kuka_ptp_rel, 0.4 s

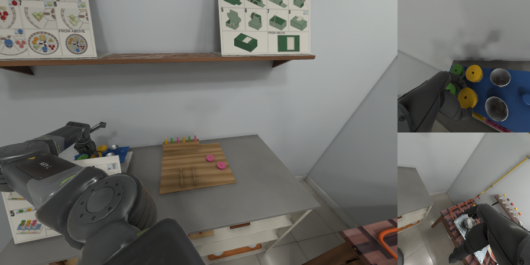R joints 125 50 -63 104 96 -115 55, 349 -233 588, 0 0 -100, 100 0 0, 96, tips 15 -12 123, 21 106 124, 4 106 125, -13 107 122, -28 104 102. L joints 97 122 -113 54 77 -52 46, -65 866 118, 4 -15 -99, 26 -95 15, 48, tips 15 -15 125, 24 -78 125, 6 -78 125, -10 -43 56, -22 -42 51. Torso joints 395. Base. Head 50 35. Camera 44 71 664, 52 63 -58, 77 -64 0

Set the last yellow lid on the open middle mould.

R: PTP_REL {A1 0.00, A2 -0.17, A3 -0.05, A4 -0.07, A5 -0.05, A6 0.01, A7 0.06}
L: PTP_REL {A1 -2.85, A2 2.57, A3 -2.66, A4 8.83, A5 -11.83, A6 5.90, A7 14.95}
L: GRIP(32.1)
